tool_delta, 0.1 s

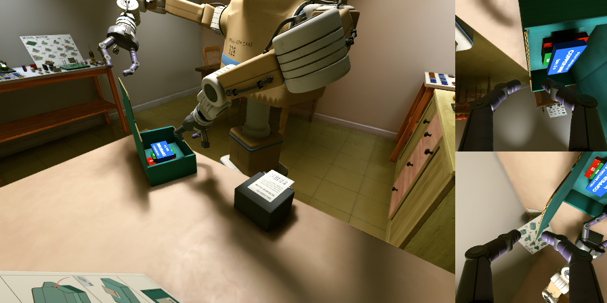R -326 138 667, 2 60 -80, 74 53 42, 29, tips 0 -23 146, 0 22 146. L -129 352 636, -42 73 54, -86 -14 -49, 29, tips 0 23 146, 0 -23 146. Base. Camera 465, 1 54 84, 100 -2 0

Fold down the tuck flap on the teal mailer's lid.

R501514529501500498492t500504500i500495500 L507497530500500500493t500496500i500504500 B500500500
